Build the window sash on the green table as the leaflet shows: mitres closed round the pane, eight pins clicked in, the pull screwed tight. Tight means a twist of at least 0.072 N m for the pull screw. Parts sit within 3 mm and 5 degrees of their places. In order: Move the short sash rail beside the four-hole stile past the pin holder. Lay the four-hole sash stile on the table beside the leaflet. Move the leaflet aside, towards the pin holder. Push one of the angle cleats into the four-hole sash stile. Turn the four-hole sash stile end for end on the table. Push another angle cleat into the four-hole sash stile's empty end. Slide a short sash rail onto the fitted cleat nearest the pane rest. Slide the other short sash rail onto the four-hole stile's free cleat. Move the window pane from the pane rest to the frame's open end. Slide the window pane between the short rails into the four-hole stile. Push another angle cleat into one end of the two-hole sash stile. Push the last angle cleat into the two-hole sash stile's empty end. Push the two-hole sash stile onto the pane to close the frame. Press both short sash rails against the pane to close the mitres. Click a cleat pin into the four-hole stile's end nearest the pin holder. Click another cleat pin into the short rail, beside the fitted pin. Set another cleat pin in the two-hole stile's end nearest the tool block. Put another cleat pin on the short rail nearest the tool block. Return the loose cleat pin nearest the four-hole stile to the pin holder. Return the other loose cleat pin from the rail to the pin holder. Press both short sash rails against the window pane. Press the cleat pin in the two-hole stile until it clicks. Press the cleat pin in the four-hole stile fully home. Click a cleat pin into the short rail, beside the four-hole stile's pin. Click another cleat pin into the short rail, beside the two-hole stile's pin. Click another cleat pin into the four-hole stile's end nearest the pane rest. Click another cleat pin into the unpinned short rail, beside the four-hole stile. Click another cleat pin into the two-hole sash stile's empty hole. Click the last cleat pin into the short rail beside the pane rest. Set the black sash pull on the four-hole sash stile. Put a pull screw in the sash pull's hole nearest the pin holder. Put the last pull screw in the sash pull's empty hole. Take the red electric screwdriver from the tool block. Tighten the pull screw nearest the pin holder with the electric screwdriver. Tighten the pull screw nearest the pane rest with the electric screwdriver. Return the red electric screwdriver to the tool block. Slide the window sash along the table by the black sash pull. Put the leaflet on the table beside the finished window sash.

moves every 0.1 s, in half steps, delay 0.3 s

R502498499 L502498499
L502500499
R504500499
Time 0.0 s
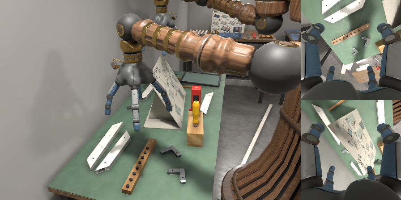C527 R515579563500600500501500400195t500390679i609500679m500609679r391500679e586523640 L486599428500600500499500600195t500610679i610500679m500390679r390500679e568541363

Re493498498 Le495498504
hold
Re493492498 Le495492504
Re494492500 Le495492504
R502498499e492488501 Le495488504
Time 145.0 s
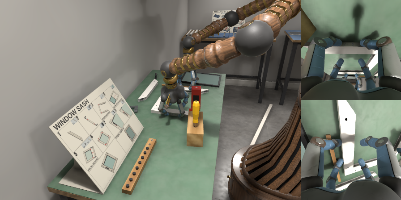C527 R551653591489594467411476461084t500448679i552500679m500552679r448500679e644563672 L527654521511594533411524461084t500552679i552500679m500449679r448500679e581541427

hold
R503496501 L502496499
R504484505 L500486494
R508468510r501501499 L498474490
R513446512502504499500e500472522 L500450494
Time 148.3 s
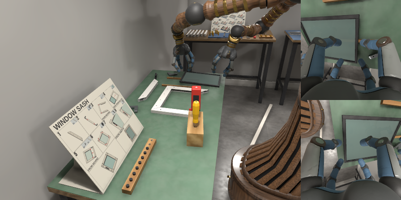C527 R615642625471595509457479588084t500449679i552500679m500552679r448500678e708584692 L558641645520598492410515459084t500552679i552500679m500449679r448500679e559537553

hold
R500500496 L500498496
R500500494 L497498493
hold
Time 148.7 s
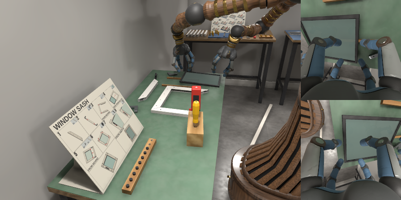C527 R615642625471595509457479588084t500449679i552500679m500552679r448500678e709584692 L558640645520598492410515459084t500552679i552500679m500449679r448500679e559537552

hold
hold
R513510490 L501520491
R526524483502500499500 L501542487
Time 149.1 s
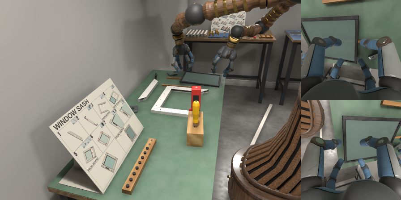C527 R615642624471595509457479588084t500449679i552500679m500552679r448500678e708585692 L557640645520598492410515459084t500552679i552500679m500449679r448500679e559537552

R532532479 L501548487501500502500
R532536479 L503542492e513522510
R522534485 L508532493e510516509
R510530492 L510518494
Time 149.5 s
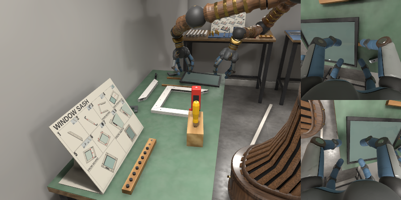C527 R619646622471595509457478588084t500449679i552500679m500552679r448500678e710586691 L557647643520598492410515459084t500552679i552500679m500449679r448500679e559540552

R501528497 L512508493
R499524498 L516502492
R499512498 L522500489
L525500488r502498500
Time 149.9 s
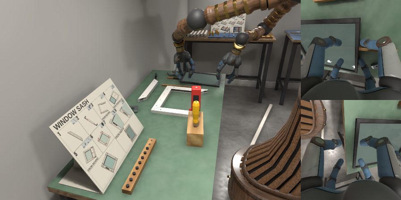C527 R622654620471595510457478588084t500449679i552500679m500552679r448500678e713587690 L559653642519598492410514459084t500552679i552500679m500449679r448500679e561544552

L525498488499500498500
L524500491r502498500
L524500491
L522500489e500500500
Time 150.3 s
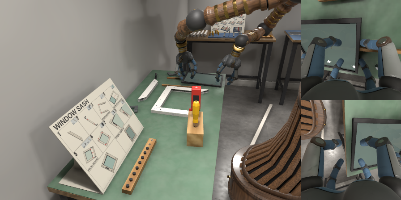C527 R622656620471595509457478588084t500449679i552500679m500552679r448500678e713588689 L563653640519598493410514459084t500552679i552500679m500449679r447501679e560544549

L514500492e501498502
Lt500499500r503498500
Lt500499499r503497499
hold
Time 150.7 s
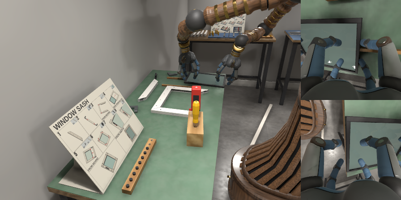C527 R622656620471595509457478588084t500449679i552500679m500552679r448500678e713588689 L567654639519598492410514458084t500552679i552500679m500449679r447501679e559544548

L503500497
R497500499 L505498496
R491498499 L507498495t500500501
R489498500 L509498494
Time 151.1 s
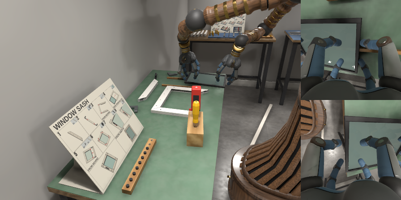C527 R622656620471595509457478588084t500449679i552500679m500552679r448500678e713588689 L567654639519598492410515458083t500552678i552500679m500449679r448500679e559544548

R491498499 L509498494
R491498499e486496501 L509500494r503498500
R490498502500500500500r503502501 L509500494
R490498502 L509500494t500499499r504497500
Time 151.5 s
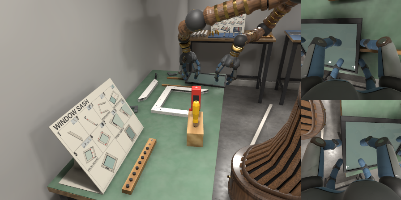C527 R620656621471595509457478588084t500448679i552500679m500552679r447499679e712588689 L568654638519598492410514458084t500552679i552500679m500449679r447500679e559544547

Rr505504500 Lr505497500
Rt500503499 Lt500498499r505496499
Rr506506499 Lt500497499r506495499
Rr507507499 L509498494
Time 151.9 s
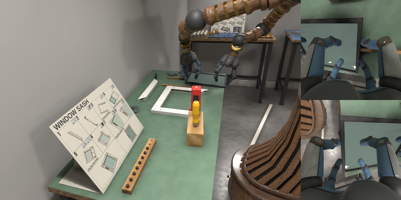C527 R620656621472596509456479588086t500446680i552500679m500552679r445496679e711588689 L569654638519598493410514459085t500554679i552500679m500449679r446502679e558544547

R493488498t500504499 L508490493
R494476496r507508499 L507480491499500496500t500496499r506494499
R494464490500496500500t500505499r508508499 L505470481498498494500t500496499i496500499m500504499r507496498
R492456484499494496500r508509498 L504466471498494494500t500493499i492500498m500509498r510497497
R492460484499494496500t500505499r509509498 L503470469499494492500t500491498i488500497m500512497r514497496
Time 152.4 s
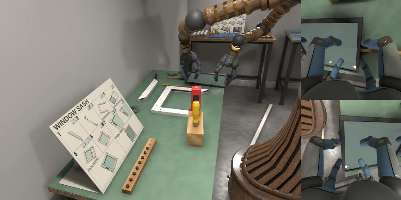C527 R619655621473596509456479588086t500446679i552500679m500552679r445497679e710588689 L569653638519598493410514458086t500554679i552500679m500449679r446503679e558544546

R492468486499496498500r509509498 L503478475499496492500i492500498r513496497e492492484
R493480494500498500500t500505498r510509498 L507488484t500493498i498500500m500502499r509495498
Rt500506498r510510497 L509494494t500495499i503500501m500497501r507495499
R494496502 L510496498499500498500t500497499i505500502m500494502r505495499
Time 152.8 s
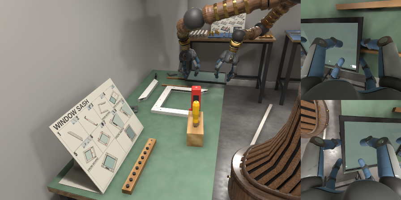C527 R619648618475597507453482586085t500447679i552500679m500552679r446498680e707588689 L568647633522597492412517455078t500554679i545500677m500456677r447504679e555541541

Rr511509497 Li505500501m500494501
Lt500497499i505500501m500495501r504495499
L509498496t500497500
R494496500501498502500r511508497 L509498494t500494499i499500500m500501500r508493498
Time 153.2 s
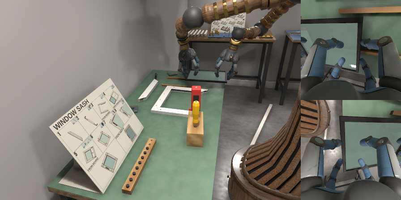C527 R619646617476597507452482586084t500448678i552500679m500552679r446500679e705588689 L567646632524597492413517454078t500554679i544500677m500457677r446504679e554540539

R497496499501490502500 L509498479499492498500t500490498i493500498m500507498r512492497
R501496497501484504500t500503500r512508497 L510498464499484498500r513492497
R500494496501480504500e495474521 L511496457501480497500t500491498i496500499r511492497
R500494496501478502500 L511496453501480497500t500494498i501500500m500499500r509494498
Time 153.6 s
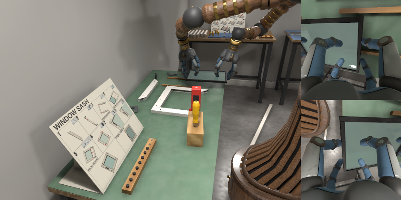C527 R619646617476597507452482586083t500449678i552500679m500552679r447500679e705588689 L567646632524597492413517454084t500556679i548500678m500453678r446505679e554540539

R499496496501478502500r513508497 L511498453501480497500t500496499i504500501m500496501r506494499
R499496496501478502500r513508496 L514498454501480497500t500497499i505500501m500495501r505494499
R498494494499478503500 L514496454501480497500t500497499i505500501m500495501r504494499e491500450
R498494494499478503500r513508496 L515496456501480497500m500497501e493498449
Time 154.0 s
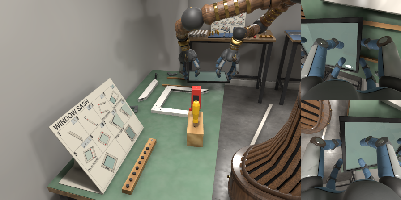C527 R621646616475597504440482578084t500448679i552500679m500552679r447500679e705583692 L567645623524597496420517442076t500554679i542500677m500459676r447504679e551540528

R498496494501476502500 L515498456499480498500t500493499i498500500m500502500r509493498e496502450
R497496493501476502500r513508497 L517498455499478496500t500489497i492500498m500508498r514492496e498506451
R496496491501478502500 L517498455500478496500t500486497i489500497m500511497r518492496e499504449
R494496491499478503500t500503499 L519498454501480497500t500488497i493500498m500507498r515492496
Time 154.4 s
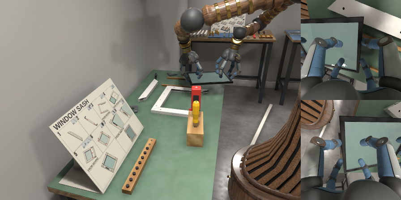C527 R621645615475597500429482568083t500449679i552500679m500552679r447500679e704579696 L567645614524597501430518431083t500556679i548500678m500453677r446505679e549539516

R494496491499478503500r514508496 L519498456501480497500t500492498i500500501m500500501r511494497
R492494490499476503500 L522496457501480497500t500496499i505500502m500495502r508495498
R491494488499476503500 L522496457501480497500t500497499i507500502m500493502r506495499
R491496488499478503500r515508496 L522498457501480497500t500498499i507500501m500493501r504495499
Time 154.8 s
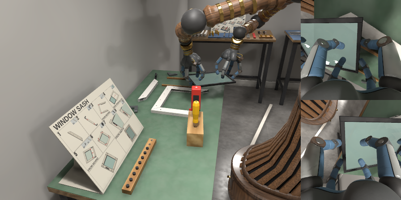C527 R622645614476597496419482555084t500448679i552500679m500552679r447500679e702574699 L568646603524597505443518420070t500552679i539500675m500463675r448502679e548539503

R491496488499478503500 L522498457500480496500i506500501m500494501r504495499e505498453
R490496487499476503500e471474509 L522496457501480497500t500497500r503495500e507498452
R490496485498476501500t500503499 L522496457501480497500t500493499i499500500m500501500r508493499
R490494485498476501500 L521498455501480497500t500489498i493500498m500507498r513492497
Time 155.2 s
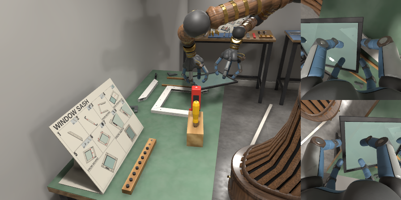C527 R621645612477597492411482542084t500448679i552500679m500552679r447500679e699570701 L571646594523597509457518412079t500555679i545500677m500456677r447504679e549539490

R489494483499478503500 L522498457501480497500t500486497i489500497m500511497r516492496
R488496481499478503500 L524496458501480497500t500490497i494500498m500506498r514492496
R488496481499476503500r515508496 L525496460501480497500t500494498i501500500m500499500r510494497
R488496479499476503500 L525496460502480499500t500496499i506500502m500494502r507495499
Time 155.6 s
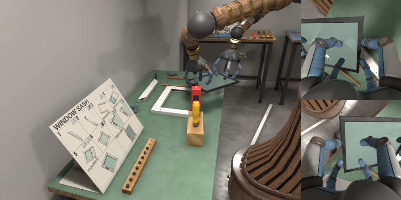C527 R620645610479597489405482526083t500449679i552500679m500552679r448500679e694566703 L573646583522597513471519406080t500555679i546500677m500455677r447504679e552538478

R487496477498476501500 L524498458502480499500t500497499i507500502m500493502r505495499e520502451
R486496475498476501500 L524498458501480497500t500498500i506500502m500494502r504495500e520498451
R486496475497476503500r515508496 L525496460501480497500i505500501m500496501r503495499
R486496475497476503500 L525496460502480499500m500497501
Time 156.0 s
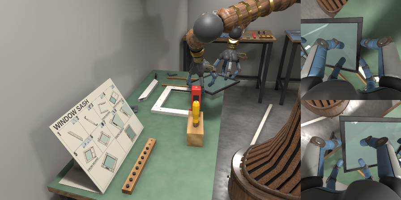C527 R618645607481597486402482511084t500448679i552500679m500552679r448500679e689562703 L576646573519597516487519403075t500554679i542500676m500459676r447503679e556539465

R486496475498476501500 L526496462502480499500i501500500m500499500
R485496474498476501500 L526496462502478499500t500494499i498500500m500501500r507493499
R485496472499476503500e458482491 L524496463502478499500t500493498i496500499m500504499r509492498
R485496472499478503500e460482490 L526498462501480497500t500492498i495500499m500505499r509492498
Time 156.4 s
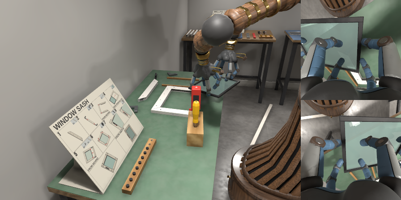C527 R616645603483597483402482495083t500449679i552500679m500552679r448500679e682559702 L580646563517597519503519402083t500556680i548500678m500453678r446505679e562539453

R486496471496476501500t500502500 L527498464501480497500t500493498i497500499m500503499
R486496471496476501500 L525496466500480500500t500495499i501500500m500499500r506493499
R484496470498476501500 L528496468500480500500t500496499i503500501m500497501r505494499
R486496469498476501500 L526496468502480499500t500497499i504500501m500496501r504494499
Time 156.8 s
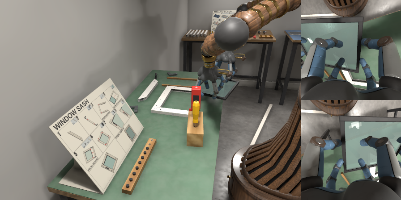C527 R613646599486597481404483479083t500449679i552500679m500552679r448500679e674556700 L583646553514597522519519404080t500555679i545500677m500456677r447504679e570540440

R486496471497480503500 L524498473502482499500
R490496474497484503500 L521496481502486499500t500496499i501500500m500499500
R495496483498488501500t500501499 L514496492502492499500t500492498i497500499m500503499r508493498
Rr514507496 Lt500489497i493500498m500507498r513492497
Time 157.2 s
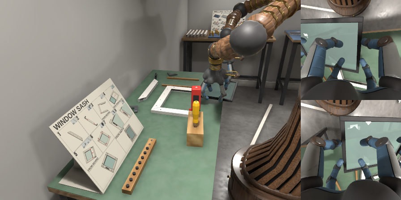C527 R609646594490597479408483464083t500449679i552500679m500552679r448500679e666553697 L588646544510597524534519408081t500555679i547500678m500454678r446504679e580542429

Lt500489497i492500498m500508498
Li495500499m500505499
R502496488 L505494507t500495499i501500500m500498500r508494498
R501496476 L504494494t500497499i505500501m500495501r506495499
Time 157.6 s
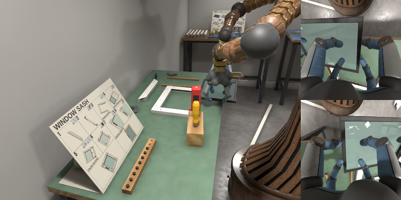C527 R608646591492597478411483458084t500448679i552500679m500552679r448500679e663552695 L590646540508597524540519410079t500554679i545500677m500456677r447504679e585543425

R498496462t500502500r514508496 L501496480502500499500t500498500i507500502m500494502r504495500
R496496452e469508476 L499496470t500498500i506500502m500495502r503495500
R497498448496496501500e468510474 L499496464t500496500i502500501m500498501r505494499
R497498448r514508496e469514469 L500498461t500495499r506494499
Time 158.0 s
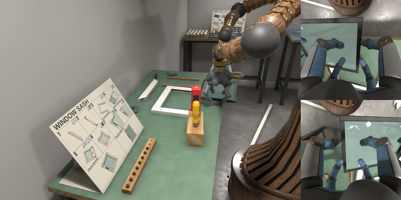C527 R607646590492597478411483458084t500448679i552500679m500552679r448499679e662553695 L590646539508597524540519410076t500554678i543500676m500458676r447503679e585542424

R497498448e468514467 L501498463500500500500
R497496448r514509496 L499496464t500496499r505493499
R497498448 L498496462502498499500i501500500m500499500r504494499
R496498446496496501500 L500496461i502500500m500498500
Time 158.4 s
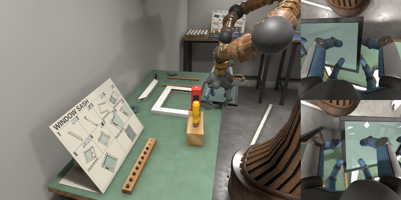C527 R606646581492597477411483457084t500448679i552500679m500552679r448500679e656556689 L589646530508597524541519411082t500555679i547500678m500454678r446505679e591537418

R497498448 L501498463
R495500450 L499500466t500495499i499500500m500501500r505493499
R498504456 L499504470500500500500t500492498i496500499m500504499r509493498
R500512468e482508475 L502510482t500491497i494500498m500506498r511492497
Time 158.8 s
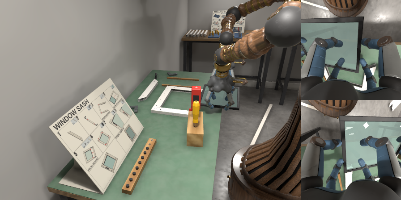C527 R605647571492597477411483457084t500448679i552500679m500552679r448500679e650559682 L587647520508597524542519411083t500556679i548500678m500453678r446505679e597531412

R500516478 L502514495t500492498r510492498
R501508487 L503508503t500494499i499500500m500501500r508493499
Rr513508496 Lt500495499i502500501m500498501r507494499
Lt500496499i503500501m500497501r506494499
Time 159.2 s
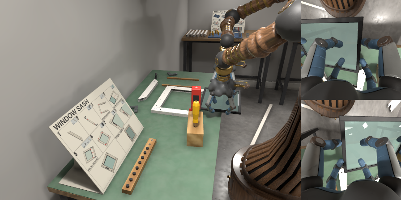C527 R604649564492597477412483457084t500448679i552500679m500552679r448500679e646561676 L587648512508597523542518411079t500554679i545500677m500456677r447504679e601527408

Lt500497499i503500501m500496501r505494499
R503498492498496501500r513507496 L504498509501500497500i504500501m500496501r503495500
R500504494496496495500 L499506509500500494500
R495508493494498491500 L495510510498502490500t500494499i499500500m500501500r507494499e461496522
R493510494495498493500 L495510510498502490500t500491498i495500498m500505498r511493497e462498524
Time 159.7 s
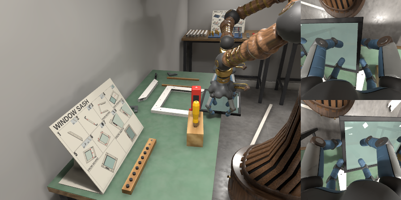C527 R603650563492597476412482457084t500448679i552500679m500552679r448500679e645562675 L587650511508597523542518411080t500555679i546500677m500455678r447504679e602528408

R497508493496498495500 L497508510500500494500i494500498m500506498e472498517
R503504490 L501506508i496500499m500504499e485502510
R503502490 L506502509t500495499i501500501m500499501r507494499e493506505
R505502491 L508502510502502499500t500496499i504500501m500497501r505495499e492508507
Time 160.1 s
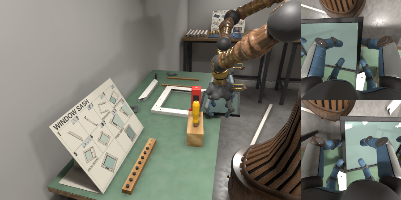C527 R602653563498597475411486457083t500449679i552500679m500552679r448500679e645563674 L585653512514597522543514411080t500555679i546500678m500455678r447504679e596527412

R503502492 L506502510t500497499i505500501m500495501r504495499e492508507
R502500493t500501500 Lt500498500i504500501r503495500
Lm500497501
Lt500493499i498500500m500502500r507493499
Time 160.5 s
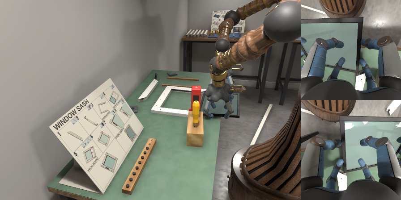C527 R602654563499597474411488457084t500448679i552500679m500552679r448500679e645563674 L585654511515597521543513411078t500554679i544500677m500457677r447504679e595528413

Lt500491498i495500499m500504499r509493498
R505496490 L505498507t500493498i497500499r508493498
R511498485500502506500r512507496 L504498505504504505500t500495498i500500499m500500499r506493499
R516498481502506510500 L503498503506508509500t500497499i503500501m500497501r504494500
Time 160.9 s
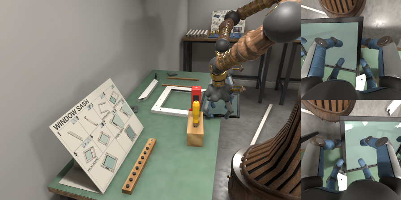C527 R602655563499597474411488457084t500448679i552500679m500552679r449500679e645564674 L585655512515597521543513411081t500555680i547500678m500454678r447505679e595528413

R513496484501504508500 L504496505505508507500i504500501m500496501r503495500
Lt500495499i502500500m500498500r504494499
Rt500501499 Li499500500m500501500r507494499
Rr512507497 Lt500493498i497500499m500503499r508493498
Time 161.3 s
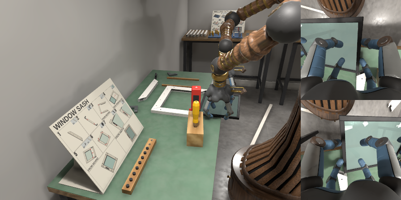C527 R604655562494597476410485460084t500448679i552500679m500552679r449500678e646565673 L585655511511597522539516409081t500555679i546500678m500455677r447504679e596528412

L504496509t500491498i495500499m500505499r511493498
R500496494 L502496510t500492498r510493498
R496496495t500502500 L498496512t500494499i499500500m500501500r509493498
R493494494 L496496512t500496499i502500501m500498501r506494499
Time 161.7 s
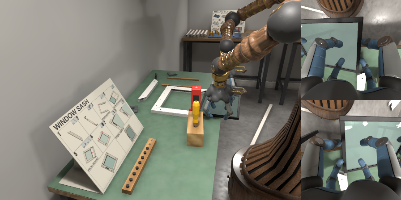C527 R604655562494597477409484460084t500448678i552500679m500552679r448500679e646565673 L585655511511597522538517409080t500554679i546500677m500455677r447504679e597528411

R493494494 L496496512t500497499i504500501m500496501r504495499
R495496493 L497496510t500498499i505500501m500495501r503495499
R498496490 L500496506
R499494487 L501496504
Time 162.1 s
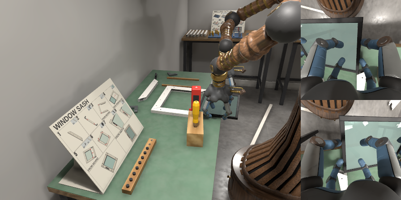C527 R602655562494597477409485460084t500448679i552500679m500552679r448500679e646565673 L583655511511597522539516409078t500554679i544500677m500457677r447503679e596528412

R499494487 L503496503t500492498i496500499m500504499r509494498
Lt500489498i491500498m500509498r514493497
L505496507t500487497i488500497m500511497r517493496
R503496492 Lt500489497i493500498m500507498r515493496
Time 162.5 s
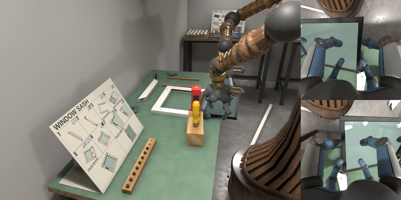C527 R601655562494597477410484460084t500448679i552500679m500552679r448500679e645565673 L582655511511597522538517409083t500556679i548500678m500453678r446504679e595528412

Rr513508497 Lt500493498i501500500m500499500r510494498
Lt500497499i507500502m500493502r506495499
R498496494497496503500 L504496511502498499500t500499499i509500502m500492502r504495499
R495494498497494503500 L505496513502496499500t500499500i507500502m500493502r503495500
